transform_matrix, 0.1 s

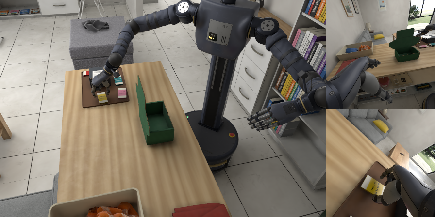R 578 -468 37, 0 0 -100, 77 -64 0, 35, tips 15 12 124, 15 81 126, 6 43 74, -10 40 66, -22 39 59. L 562 361 264, -18 -47 -86, -81 57 -14, 96, tips 15 12 123, 21 -106 124, 4 -106 125, -13 -107 122, -28 -104 102. Base. Camera 1366 372 927, -65 -36 -67, -51 86 3
right matrix: 0.636 0.771 0.001 0.578 0.771 -0.636 0.002 -0.468 0.002 -0.001 -1.000 0.037; gripper: 0.035; thumb: 0.015 0.012 0.124; index: 0.015 0.081 0.126; middle: 0.006 0.043 0.074; ring: -0.010 0.040 0.066; little: -0.022 0.039 0.059
left matrix: -0.561 -0.808 -0.178 0.562 -0.672 0.571 -0.472 0.361 0.483 -0.145 -0.863 0.264; gripper: 0.096; thumb: 0.015 0.012 0.123; index: 0.021 -0.106 0.124; middle: 0.004 -0.106 0.125; ring: -0.013 -0.107 0.122; little: -0.028 -0.104 0.102
base: 0.000 0.000 0.000

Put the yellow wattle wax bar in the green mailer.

right matrix: 0.637 0.771 0.006 0.579 0.771 -0.637 -0.005 -0.470 0.000 0.008 -1.000 0.023; ring: -0.010 0.041 0.066; little: -0.021 0.039 0.058
left matrix: -0.561 -0.808 -0.179 0.562 -0.672 0.571 -0.472 0.361 0.484 -0.145 -0.863 0.264
